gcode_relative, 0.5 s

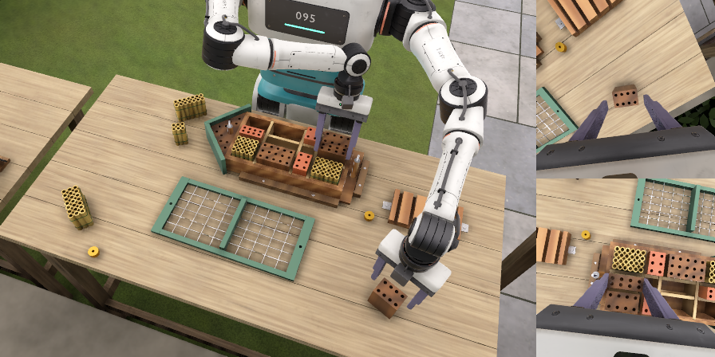R 293 140 91, 28 0 -96, 0 -100 0, 75. L 627 357 104, -1 0 -100, 42 91 0, 82. Base. Camera 1034 201 1029, -53 -17 -83, -32 95 1

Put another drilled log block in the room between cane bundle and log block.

T1 G91 G1 X0.0 Y-0.4 Z-12.1 A0.0 B0.0 C0.0 S64.3
